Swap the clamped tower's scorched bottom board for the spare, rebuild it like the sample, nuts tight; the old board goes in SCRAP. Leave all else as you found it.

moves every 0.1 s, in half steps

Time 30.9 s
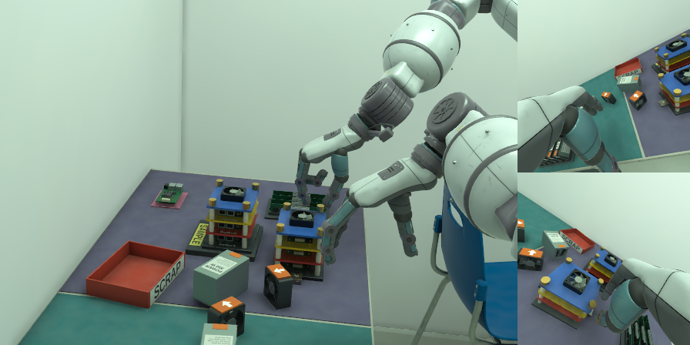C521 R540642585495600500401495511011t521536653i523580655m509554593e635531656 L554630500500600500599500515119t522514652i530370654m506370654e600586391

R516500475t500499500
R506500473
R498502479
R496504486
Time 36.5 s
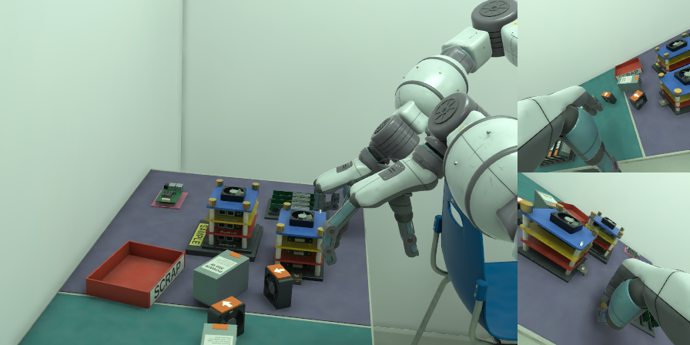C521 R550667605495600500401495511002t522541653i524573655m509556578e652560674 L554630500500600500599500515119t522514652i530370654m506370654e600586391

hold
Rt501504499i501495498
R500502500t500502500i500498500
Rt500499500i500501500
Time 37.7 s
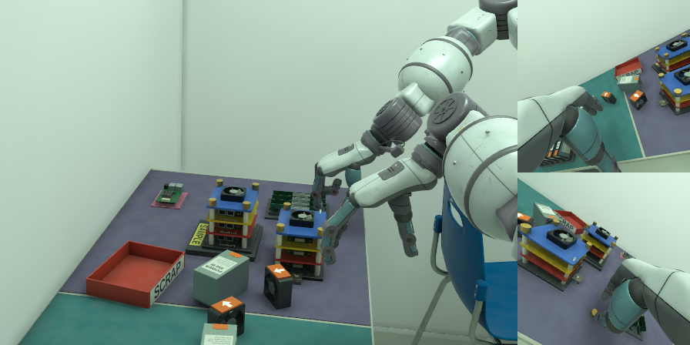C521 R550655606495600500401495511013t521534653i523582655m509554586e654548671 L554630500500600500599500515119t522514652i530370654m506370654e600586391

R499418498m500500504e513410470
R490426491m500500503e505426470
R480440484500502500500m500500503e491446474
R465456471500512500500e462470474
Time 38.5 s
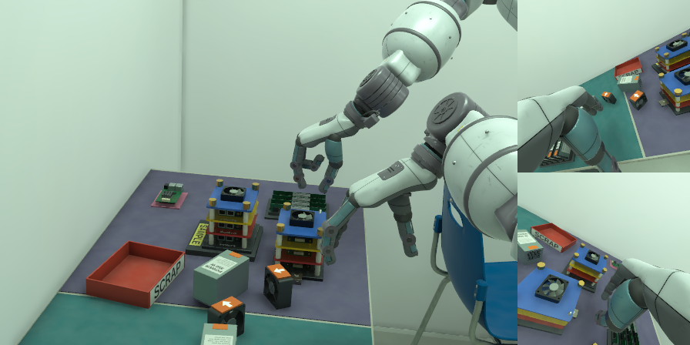C521 R536637593496600502406495533013t521535654i523582655m509554592e637525655 L554630500500600500599500515119t522514652i530370654m506370654e600586391

R442502449502532501500
R445508452500528500500
R452514459499522502500
R467520469499512502500
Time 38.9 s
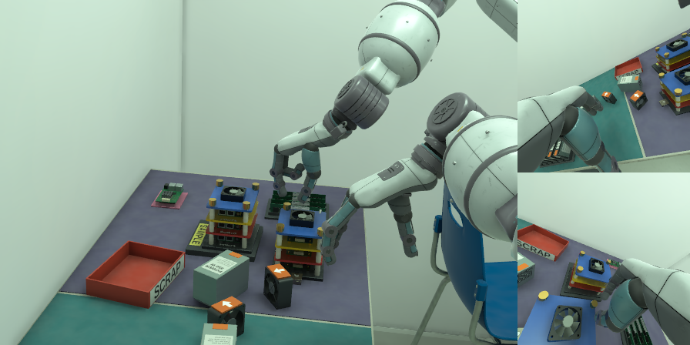C521 R525639583496600503414495550013t521535654i523582655m509554593e618521638 L554630500500600500599500515119t522514652i530370654m506370654e600586391

R480524482
R492518493
R498514499
hold
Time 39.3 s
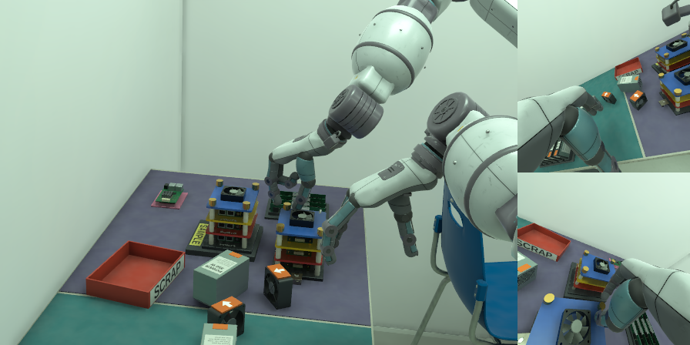C521 R523643581496600503414495551013t521535654i523582655m509554593e613523635 L554630500500600500599500515119t522514652i530370654m506370654e600586391

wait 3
Rt500502500
Rt500506500i500496500
hold
Rt500506499i500495500
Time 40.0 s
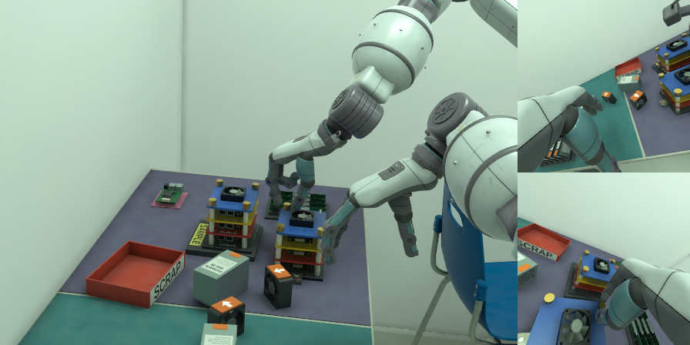C521 R523643581496600502414495551007t521539654i523579655m509554593e613523635 L554630500500600500599500515119t522514652i530370654m506370654e600586391

Rt500506499i501495500
Rt500501500i501495500
Rt500499500i501495500
Rt500502499i500498499
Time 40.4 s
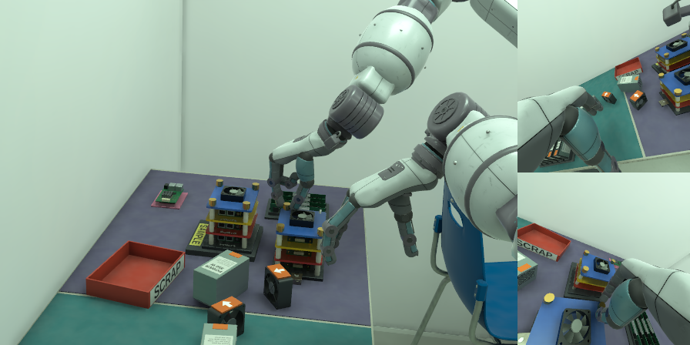C521 R523643581496600502414495551003t521540653i524574655m509554593e613523635 L554630500500600500599500515119t522514652i530370654m506370654e600586391

Rt501509498i501493498m500500498
Rt502516496i502488496m500499496
Rt502518495i502486495
R498500499500484500500i502485495m500500496
R498500499500466500500m500500496
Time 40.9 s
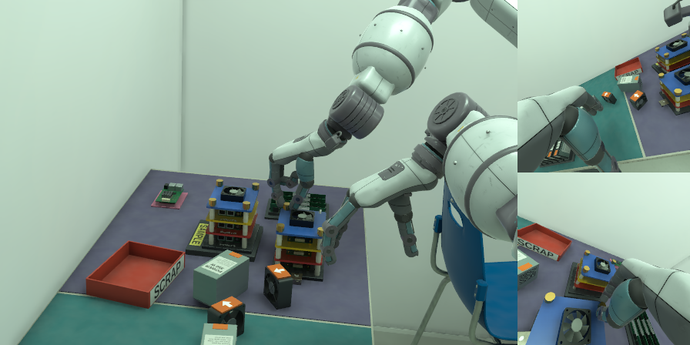C521 R523643581496600503412495547000t521543653i524573655m509554588e613523636 L554630499500600500599500515119t522514652i530370654m506370654e600586391

R499500502499456502500m500500496e533510537
R499500502499452502500m500500496
R500500500498452499500
R498500499498454499500m500500496
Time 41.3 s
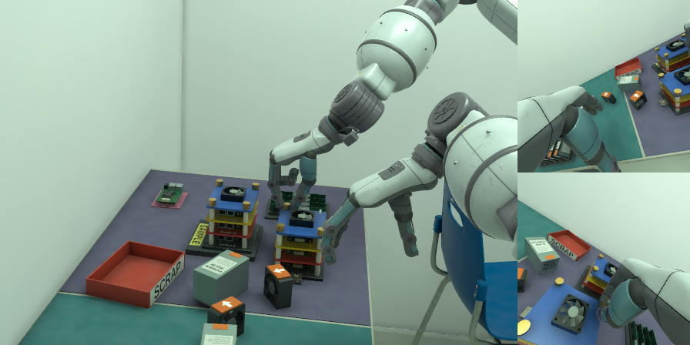C521 R523643581495600501401495515000t521543653i524573655m509554584e620525643 L554630500500600500599500515119t522514652i530370654m506370654e600586391

R498500499498454501500
R500500500498454501500m500501497
R500500500500468500500
R498500499500488500500e502490494
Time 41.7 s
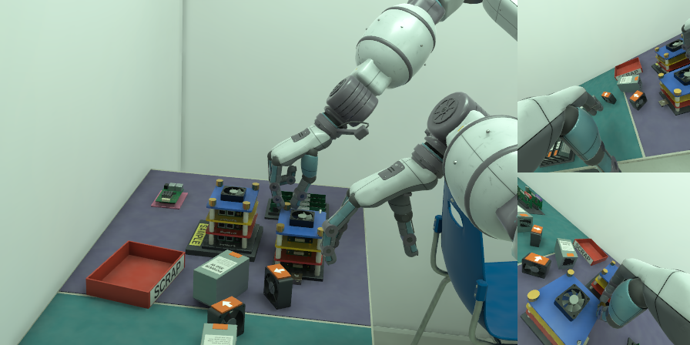C521 R523643581495600500401495484001t521543653i524573655m509555580e624524646 L554630500500600500599500515119t522514652i530370654m506370654e600586391

Rm500501499
hold
Rt502514496i502487496
R501500498500508500500t501506498i501495498
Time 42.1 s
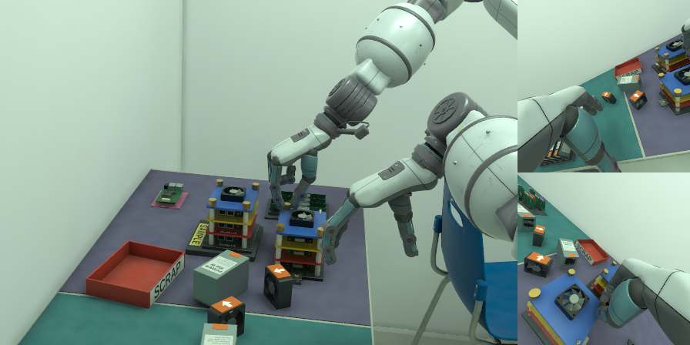C521 R523643581495600499401495484001t521543653i524573655m509556579e624524645 L554630500500600500599500515119t522514652i530370654m506370654e600586391

R504500499500518500500t500499500i500501500m500499501
R509500497500524500500
R516500496500526500500t500499500
R519500485500526500500t500498500i500499499
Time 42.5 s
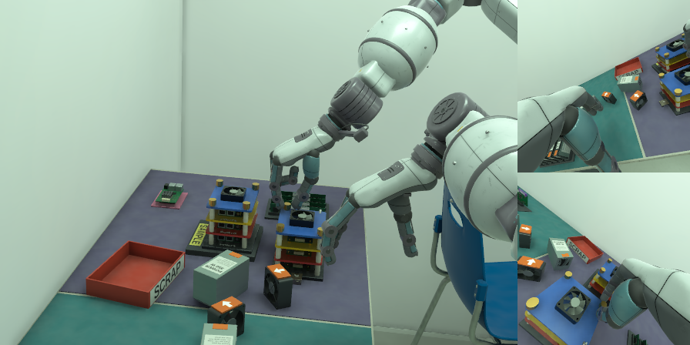C521 R524643581495600500400495499004t521542653i523578656m509555580e624526647 L554630500500600500599500515119t522514652i530370654m506370654e600586391

R519502470500524500500t500497500i500498499
R493502475501516498500t500497500
R461502492i500495498
R460502515500502500500i500499499m500500502e482494482
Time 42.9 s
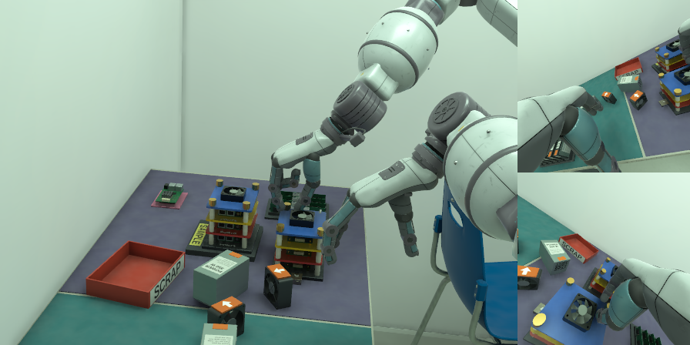C521 R522643577495600500401495511006t520539653i524576655m509555580e619526643 L554630499500600500599500515119t522514652i530370654m506370654e600586391

R484502533t501499500i500501500m500501505
R495500544
R493502550m500500503
R511502534t494507499m500500502
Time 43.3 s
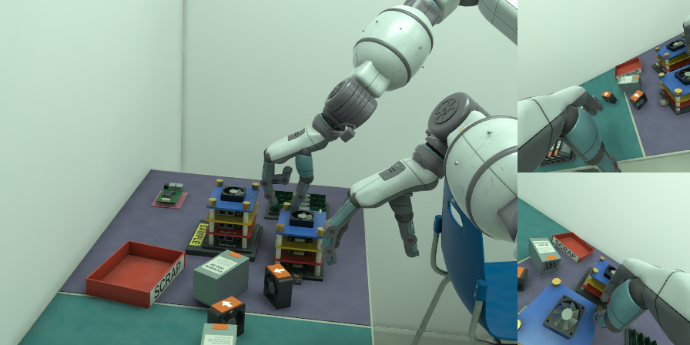C521 R520642584495600500401495511015t524531654i524577654m509555585e621526645 L554629499500600500599500515119t522514652i530370654m506370654e600586390

R538502507t496509498m500499502
R537500480t499503499m500500503
R515498465t501500500
R504498459m500500503
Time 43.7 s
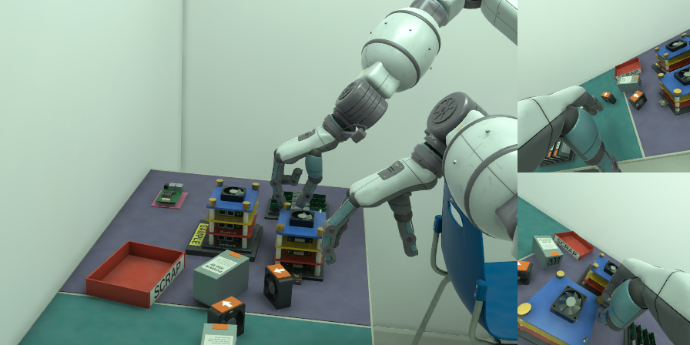C521 R525643582494600500401494512008t521539653i523581655m509555588e624527648 L554630500500600500599500515119t522514652i530370654m506370654e600586391

R509502457
R490502470i501493499m499500502
R462500493i501494499m500500502e472488469
R464500516i500499500m500500502e486494483
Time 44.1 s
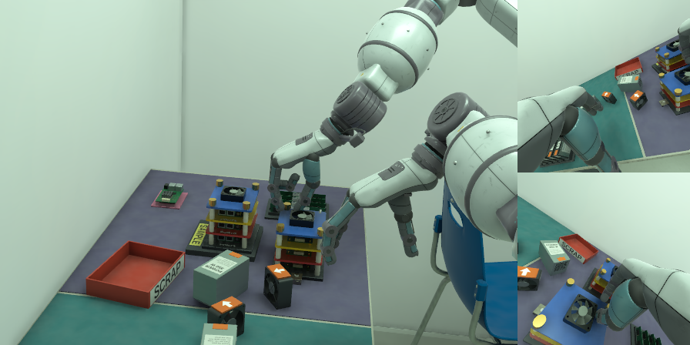C521 R522643576495600500401495511007t521538653i524576655m509555590e618526642 L554630500500600500599500515119t522514652i530370654m506370654e600586391

R484500533i500501500m500500502
R495500544
R493500550
R515502534t493506498
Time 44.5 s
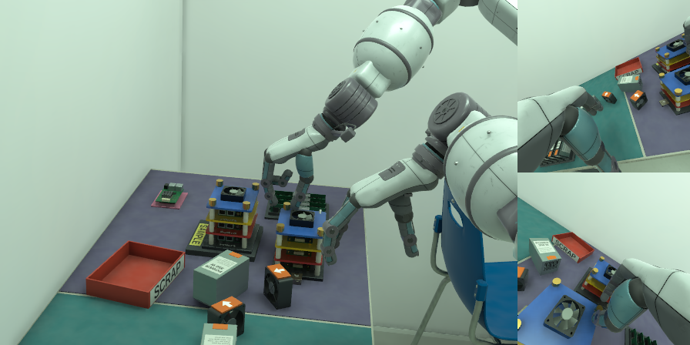C521 R520642584495600500401495511014t524532654i524577655m509555592e621526645 L554629499500600500599500515119t522514652i530370654m506370654e600586390

R548502506t496509498
R544502480t499503499
R508498467t501500500
R496500459t501499501
